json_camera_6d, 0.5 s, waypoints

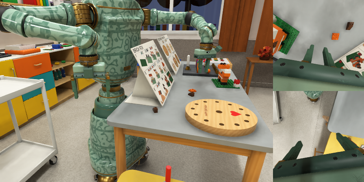R -172 13 709, 1 93 36, 99 -5 11, 110. L 382 -118 1043, 1 93 36, -97 10 -21, 30. Base. Camera 1110, -1 -94 -35
{"right": {"position": [-0.172, 0.013, 0.709], "rotation": [-0.120, -0.354, 0.928, 0.993, -0.052, 0.108], "gripper": 0.110}, "left": {"position": [0.382, -0.118, 1.043], "rotation": [0.232, 0.347, -0.909, -0.973, 0.096, -0.211], "gripper": 0.030}, "base": [0.000, 0.000, 0.000]}

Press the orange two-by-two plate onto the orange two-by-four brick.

{"right": {"position": [-0.171, 0.014, 0.709], "rotation": [-0.126, -0.353, 0.927, 0.992, -0.056, 0.114], "gripper": 0.110}, "left": {"position": [0.318, -0.048, 1.019], "rotation": [0.391, 0.318, -0.864, -0.920, 0.153, -0.361], "gripper": 0.030}, "base": [0.000, 0.000, 0.001]}
